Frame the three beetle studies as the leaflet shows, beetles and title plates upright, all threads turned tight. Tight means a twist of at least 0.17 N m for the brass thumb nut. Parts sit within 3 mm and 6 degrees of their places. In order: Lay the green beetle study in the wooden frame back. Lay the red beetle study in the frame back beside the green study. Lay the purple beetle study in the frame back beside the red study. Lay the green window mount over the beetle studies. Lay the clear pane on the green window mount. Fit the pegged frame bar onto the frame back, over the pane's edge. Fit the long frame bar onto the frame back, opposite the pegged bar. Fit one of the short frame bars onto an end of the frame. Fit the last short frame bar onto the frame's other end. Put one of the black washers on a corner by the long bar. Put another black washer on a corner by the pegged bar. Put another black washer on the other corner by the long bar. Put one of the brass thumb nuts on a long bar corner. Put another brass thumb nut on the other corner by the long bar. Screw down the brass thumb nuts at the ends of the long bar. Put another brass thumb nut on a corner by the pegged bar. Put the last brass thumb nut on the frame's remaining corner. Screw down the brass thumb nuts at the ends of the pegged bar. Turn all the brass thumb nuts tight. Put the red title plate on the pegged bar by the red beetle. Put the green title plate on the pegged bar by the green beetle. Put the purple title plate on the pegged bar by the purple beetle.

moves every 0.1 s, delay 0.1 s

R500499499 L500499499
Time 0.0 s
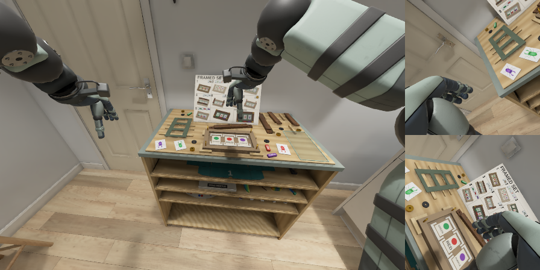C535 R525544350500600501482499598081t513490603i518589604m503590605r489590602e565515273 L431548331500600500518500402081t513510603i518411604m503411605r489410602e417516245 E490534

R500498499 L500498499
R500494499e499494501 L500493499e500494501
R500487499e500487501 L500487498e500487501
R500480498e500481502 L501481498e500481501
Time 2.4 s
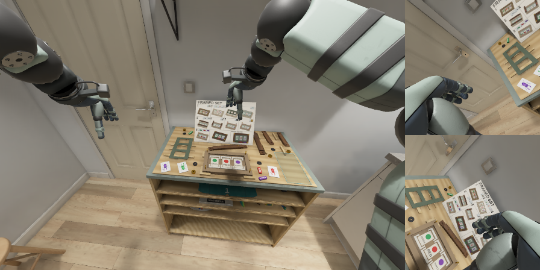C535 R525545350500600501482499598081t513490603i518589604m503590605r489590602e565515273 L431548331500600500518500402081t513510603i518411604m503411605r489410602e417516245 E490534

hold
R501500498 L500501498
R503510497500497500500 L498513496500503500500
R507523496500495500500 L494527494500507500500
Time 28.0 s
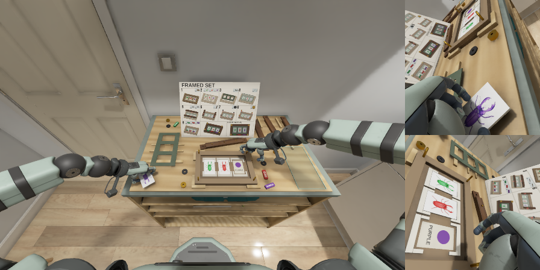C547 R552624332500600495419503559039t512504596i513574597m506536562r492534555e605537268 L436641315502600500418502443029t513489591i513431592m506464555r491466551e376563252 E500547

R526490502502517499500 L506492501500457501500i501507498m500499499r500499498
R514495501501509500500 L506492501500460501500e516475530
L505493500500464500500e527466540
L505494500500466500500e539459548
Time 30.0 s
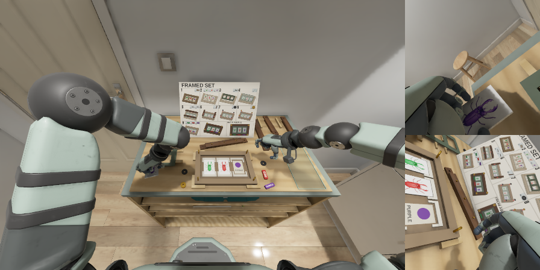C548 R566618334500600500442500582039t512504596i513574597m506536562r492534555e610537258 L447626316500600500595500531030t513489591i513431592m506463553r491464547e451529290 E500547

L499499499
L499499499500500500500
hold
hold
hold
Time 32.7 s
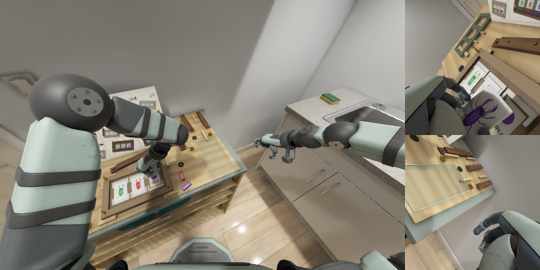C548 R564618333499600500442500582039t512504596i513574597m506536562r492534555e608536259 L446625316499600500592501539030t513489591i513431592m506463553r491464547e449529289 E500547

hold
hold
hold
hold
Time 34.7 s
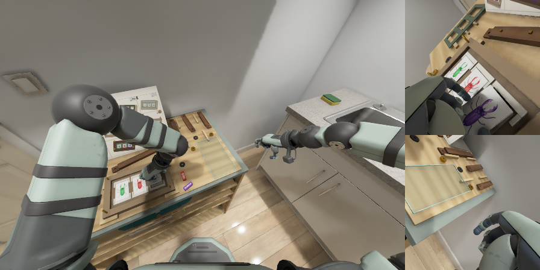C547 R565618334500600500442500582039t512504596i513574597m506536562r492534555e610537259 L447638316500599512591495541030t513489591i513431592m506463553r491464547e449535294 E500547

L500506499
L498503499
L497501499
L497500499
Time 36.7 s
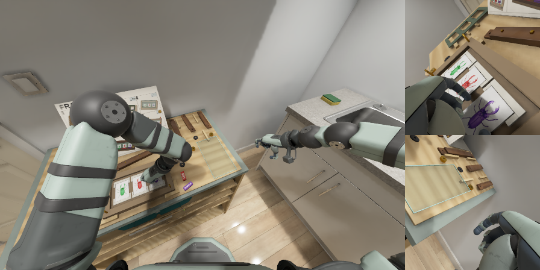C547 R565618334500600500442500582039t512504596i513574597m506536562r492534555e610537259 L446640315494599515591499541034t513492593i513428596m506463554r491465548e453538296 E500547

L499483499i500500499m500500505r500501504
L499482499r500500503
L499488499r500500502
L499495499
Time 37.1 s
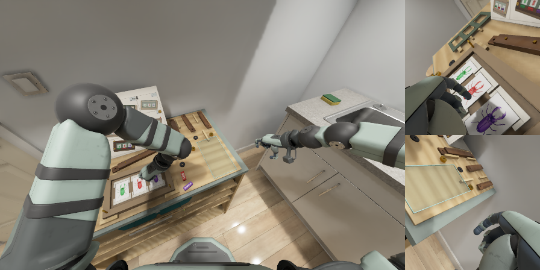C547 R565618334500600500442500582039t512504596i513574597m506536562r492534555e610537259 L446634316494599515591499541039t513496597i513426597m506464561r491466554e452533293 E500547

hold
hold
L486500497499507501500t500497496i500504496
L470500494498514502500t500494494i500507495
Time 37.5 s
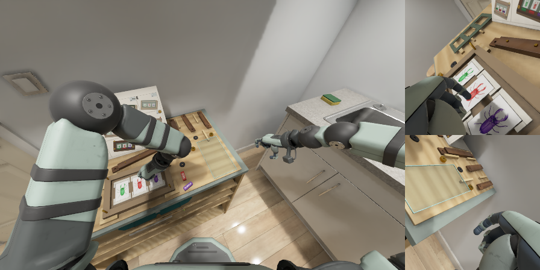C548 R565618334500600500442500582039t512504596i513574597m506536562r492534555e610537259 L446633316494599515591499540039t513496597i513425597m506464562r491466555e452533292 E500547

L453500491496522502500t500491494i500510495
L441501489496527502500t501489497i501510498
L435501488496530502500t500496500i499499500
L434502487496532502500t500495499i500503499m500500499r500500499e447494486
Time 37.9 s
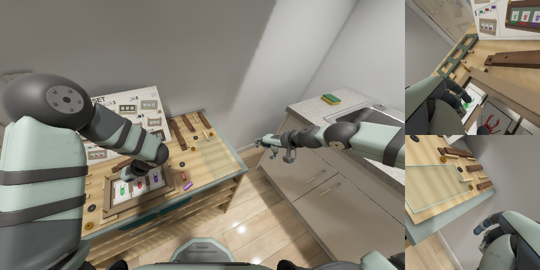C547 R565618334500600500442500582039t512504596i513574597m506536562r492534555e610537259 L429633313495599512599503513026t513487591i513435592m506464562r491466555e442529290 E500547

L435501487496532502500t500500499i500503500m500500501r500500501e436497478
L435501487496531502500t501498499e425499464
L441501488496528502500t501499500r500500501
L448501489497525502500t500498501i500502500e437501442
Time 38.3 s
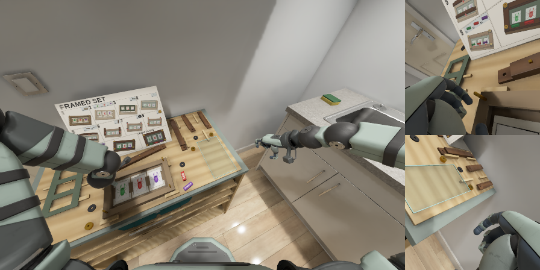C548 R566618334500600500442500582039t512504596i513574597m506536562r492534555e610537259 L399634307498600507593505464020t513484590i514439592m506464563r491467556e416526279 E500547

L452501490497523501500t500501500i501502499m500500499e454498440
L453501491497523501500t500501500i500501500m499500500e470497445
L454501491497523501500t500499500e482497457
L451501490497525500500t500497499i500502499m500500499r500500499e491498474
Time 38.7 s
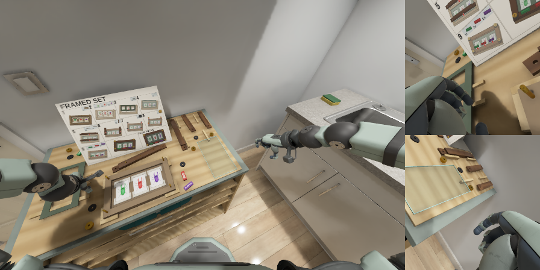C547 R566618334500600500442500582039t512504596i513574597m506536562r492534555e610537259 L379635304499600504576504435019t514483590i514441591m505464562r491467556e395526256 E500547

L446501489497527500500t500499500i500499500m501500500e496501494
L448500489498526500500t500499500i500499500e496507508
L459500492499521500500e495511511
L475499495499514500500r500500501e495510508
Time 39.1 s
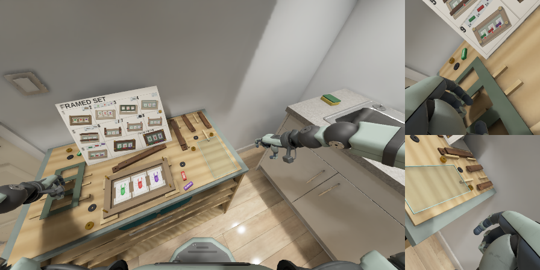C547 R566618334500600500442500582039t512504596i513574597m506536562r492534555e610537259 L360636300500600501551501414017t514481590i514441591m506464562r491466555e392527251 E500547

L490499497m499500500e497505504
Le499501502
L501499499
hold
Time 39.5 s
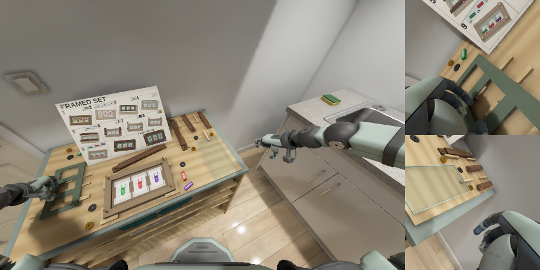C547 R566618334500600500442500582039t512504596i513574597m506536562r492534555e610537259 L353636298500600500540500408017t514481590i514440592m505464562r491466556e391529253 E500547

L501503499501500500500
L503509499501500499500e498507509
L504515499501500499500e498512516
L503517500501500499500e497515518
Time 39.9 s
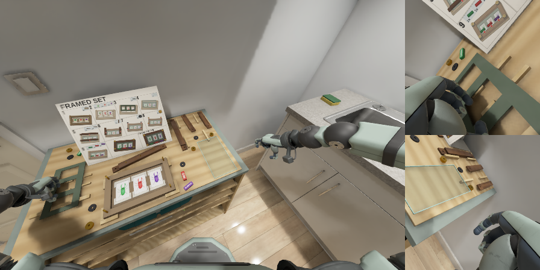C547 R566618334500600500442500582039t512504596i513574597m506536562r492534555e610537259 L354639298500600501540500408017t514481590i514440592m505464562r491466556e390531254 E500547

L502517500e496514514
L501513499e496511508
L501508499
hold
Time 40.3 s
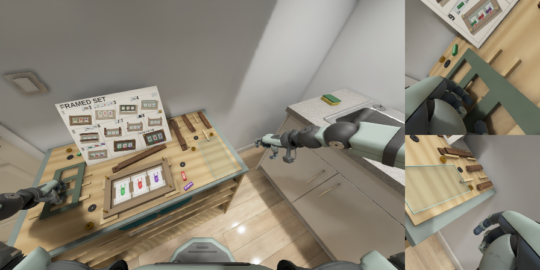C547 R566618334500600500442500582039t512504596i513574597m506536562r492534555e610537259 L355645298501600501540501408017t514481590i514440592m505464562r491466556e389536259 E500547

hold
hold
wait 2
Lt501497500i500503500
L500500499500501500500t501495500i501505500
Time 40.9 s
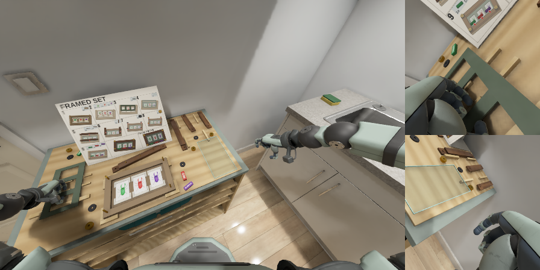C547 R566618334500600500442500582039t512504596i513574597m506536562r492534555e610537259 L355645299501600502540501408017t514481590i514440591m505464562r491466556e389536259 E500547

hold
L500501499500500500500i500504501
Li500504501
Lt500502500i500504501
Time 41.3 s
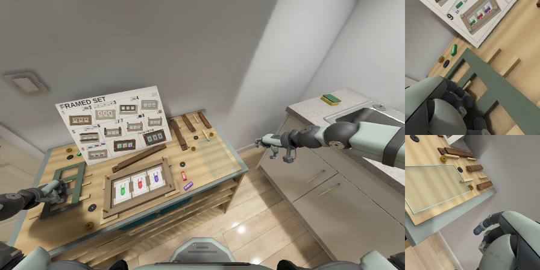C547 R566618334500600500442500582039t512504596i513574597m506536562r492534555e610537259 L354645299501600502540501408010t514477591i515445591m505464562r491466556e388537259 E500547

Lt500501499i500501499r500500499
Lt500498498i501502498m500500498r500500497
Lm501500497
Lt500496499i500503500
Li500504500m500500497r500500498
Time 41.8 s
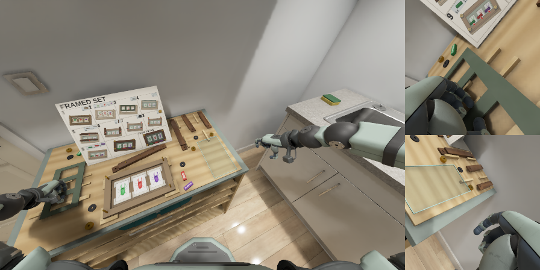C547 R566618334500600500442500582039t512504596i513574597m506536562r492534555e610537259 L355646299501600502540501408010t515477590i515446590m505464561r491466554e388537259 E500547

L501499499m500500497r500500498
L501497497r500500498
L501495495m500500497r500500498
L503492492
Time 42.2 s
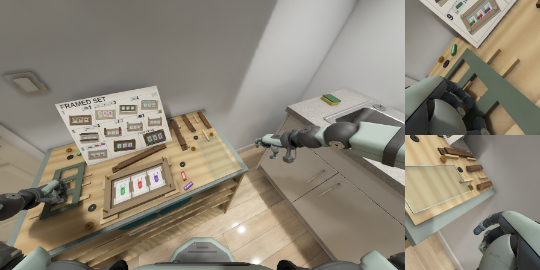C547 R566618334500600500442500582039t512504596i513574597m506536562r492534555e610537259 L355645298501600501540501408009t514476590i515446591m505464557r491466551e389536259 E500547

L506490488r500499498
L507490485
L507489485i501504498m500499499e508491502
L505483490e513489509
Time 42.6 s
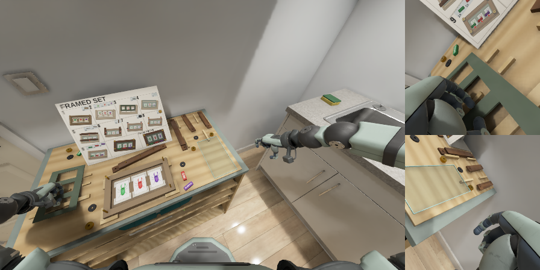C547 R566618334500600500442500582039t512504596i513574597m506536562r492534555e610537259 L357642294501600502540501408009t514476590i515446592m505464555r491466549e390533258 E500547

L505475497500502500500r500499499e517484508
L510470503500507500500e519481503
L519470506500513500500e521483506
L529479509500521500500e519490513
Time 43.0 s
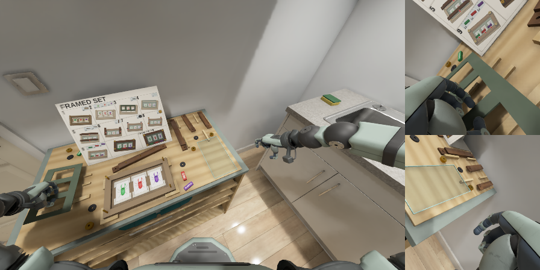C547 R566618334500600500442500582039t512504596i513574597m506536562r492534555e610537259 L359635292501600502538501407010t514476590i515446592m505463554r491465549e397527260 E500547

L538489512500527500500e513496513
L544497515500531500500
L546499516500533500500
L546500516500534500500
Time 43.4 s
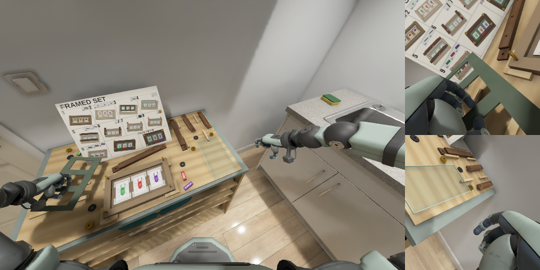C547 R566618334500600500442500582039t512504596i513574597m506536562r492534555e610537259 L374627298501600501500501400010t514476590i515446592m505463554r491465548e403523265 E500547

L546499516500534500500
L546499515500534500500
L546500515500534500500e513502515
L546500515500533500500e514502515
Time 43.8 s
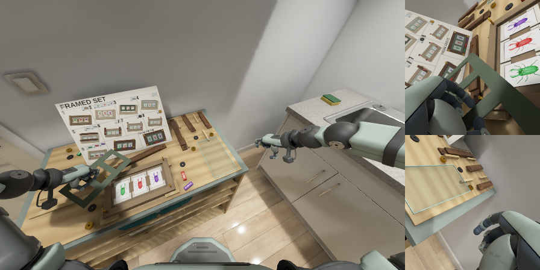C547 R566618334500600500442500582039t512504596i513574597m506536562r492534555e610537259 L393627305500600501453501412010t514476590i515446592m505463554r491465548e408524271 E500547

L545499516500533500500
L543500515499532499500
L539502513499528499500
L526507508500518500500
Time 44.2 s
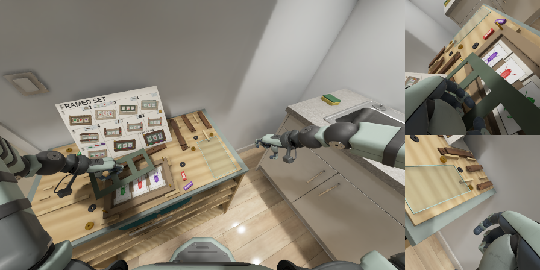C547 R566618334500600500442500582039t512504596i513574597m506536562r492534555e610537259 L412627312500600500417500444010t514476590i515446592m505463554r491465548e415525278 E500547

L513511503500509500500
L503509500
hold
L499500499501500500500
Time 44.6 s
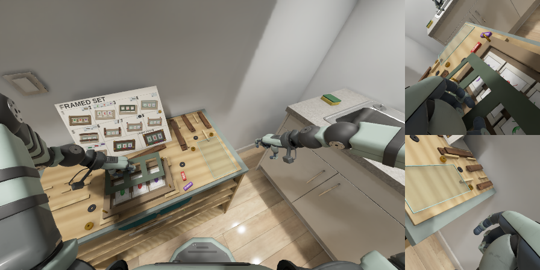C548 R566618334500600500442500582039t512504596i513574597m506536562r492534555e610537259 L419630314500600499408500460010t514476590i515446592m505463554r491465548e418528282 E500547

L500499499t500498500i500505497
hold
hold
hold
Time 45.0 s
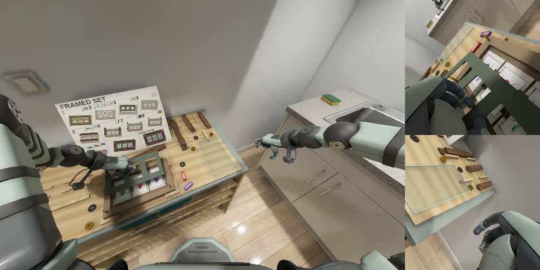C547 R566618334500600500442500582039t512504596i513574597m506536562r492534555e610537259 L419631314500600500408500460010t514477591i515446591m505463554r491465548e418528283 E500547

L500499499
L501499499
hold
hold
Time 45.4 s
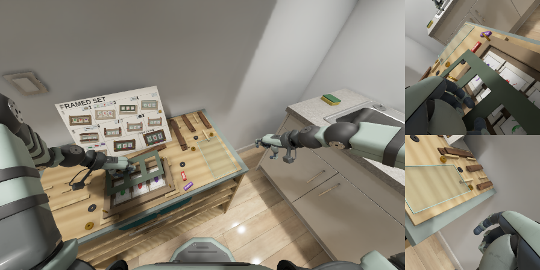C547 R566618334500600500442500582039t512504596i513574597m506536562r492534555e610537259 L419631314500600500408500460010t514477591i515447591m505463554r491465548e418528283 E500547

hold
L502504493497500499500
L505509487495501498500
L508512483493501498500
L508513483493501498500
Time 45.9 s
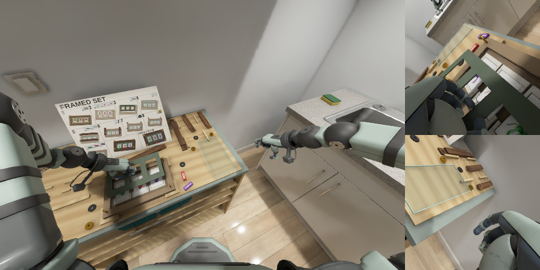C547 R566618334500600500442500582039t512504596i513574597m506536562r492534555e610537259 L421633312502600496408500461010t514477591i515447591m505463554r491465548e418529284 E500547

L506513486494501498500
L504512490
L501510495
L500508497499500500500
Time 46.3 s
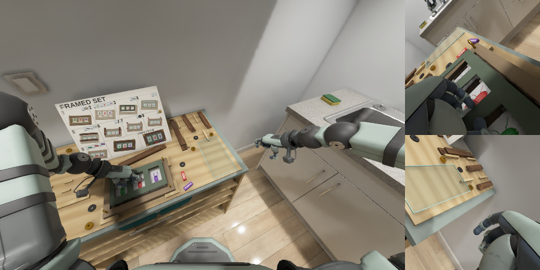C547 R566618334500600500442500582039t512504596i513574597m506536562r492534555e610537259 L423638306504599488408499462010t514477591i515447591m505463554r491465548e418533286 E500547

hold
L500501498
L499500497
L499500496t501497498i501503499
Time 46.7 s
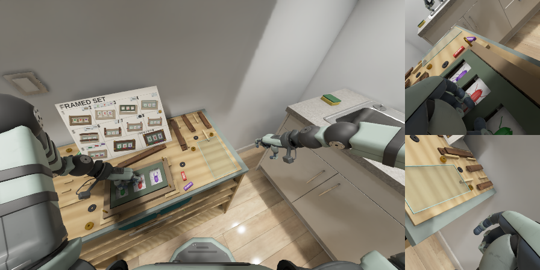C547 R566618334500600500442500582039t512504596i513574597m506536562r492534555e610537259 L423641305504599487408499462010t514477591i515447591m505463554r491465548e418534287 E500547

L499502497499500500500
L500503499497500500500
L500504499496500500500
L500504499496500500500
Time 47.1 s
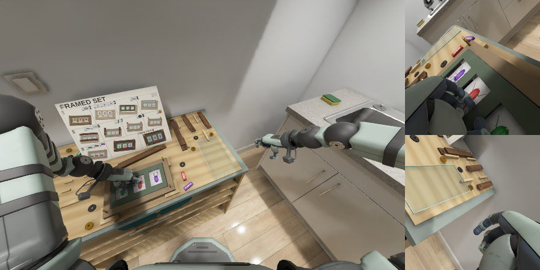C548 R566618334500600500442500582039t512504596i513574597m506536562r492534555e610537259 L423641305504599485408498462010t515477591i515447591m505463554r491465548e417535288 E500547

hold
L500502499
hold
hold
L500495499
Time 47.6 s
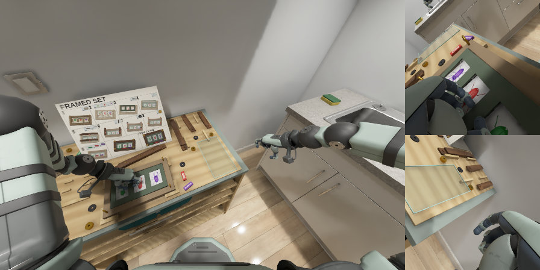C547 R566618334500600500442500582039t512504596i513574597m506536562r492534555e610537259 L423642305504598482408497462010t515477591i515446591m505463554r491465548e417536289 E500547

L500490499
L500491499
Lt499496499i500505498
hold
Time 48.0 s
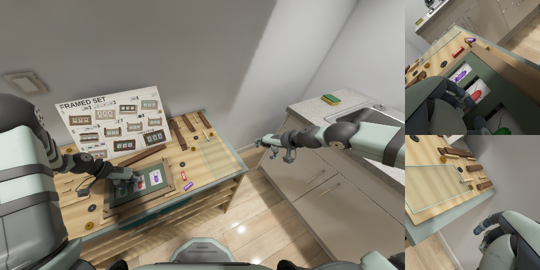C547 R566618334500600500442500582039t512504596i513574597m506536562r492534555e610537259 L423640305504598482408496462010t515476590i515446591m505463554r491465548e418534287 E500547

L500499499
L500499500501500499500
L499498501504501497500
L499498501507502494500
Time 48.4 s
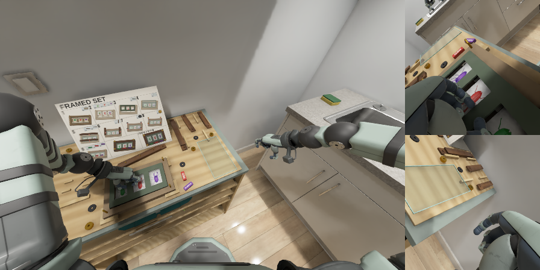C547 R566618334500600500442500582039t512504596i513574597m506536562r492534555e610537259 L423639305504598482408497462010t514477591i515447591m505463554r491465548e418534287 E500547

L499502501
L499505500502500498500
L500504499
L500501497
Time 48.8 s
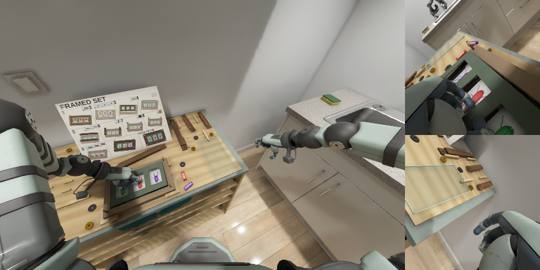C547 R566618334500600500442500582039t512504596i513574597m506536562r492534555e610537259 L423640306509599488407504463010t514477591i515447591m505463554r491465548e414536286 E500547

L500500496
L499500496
L499502498499500500500
L499504499497500500500
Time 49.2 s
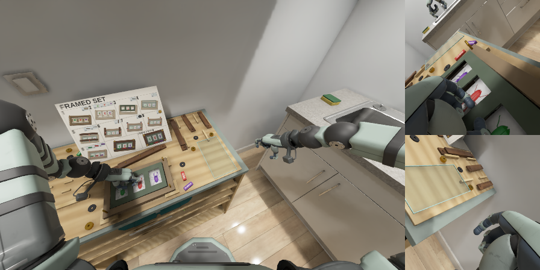C547 R566618334500600500442500582039t512504596i513574597m506536562r492534555e610537259 L423641305509599488407504463010t514477591i515447591m505463554r491465548e413536286 E500547

L500504500496501500500
L500504500496500500500
hold
hold
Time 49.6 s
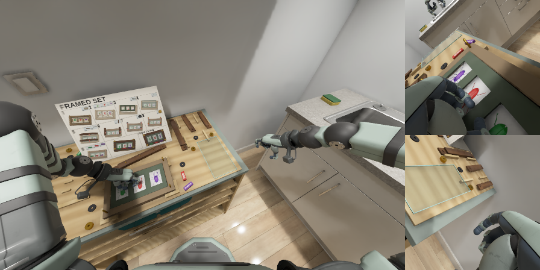C547 R566618334500600500442500582039t512504596i513574597m506536562r492534555e610537259 L423643305509598483407503463010t514476591i515446592m505463554r491465548e413538288 E500547

hold
L500500499500501500500t500498499i500503499
Lt501500500i500501500
L500499499t500501500i500499500
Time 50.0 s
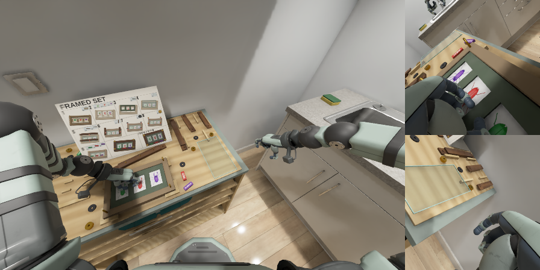C547 R566618334500600500442500582039t512504596i513574597m506536562r492534555e610537259 L423643305509598483407502464010t515477591i515446592m505463554r491465548e413539288 E500547

L500498499
L500493499t500502500i500498500
L500486500500499500500t499504500i499495500m500501503r500501503
L503479506501495502500t499504500i499494500m500500505r500501504
L506474516503489504500m500501506r500501505
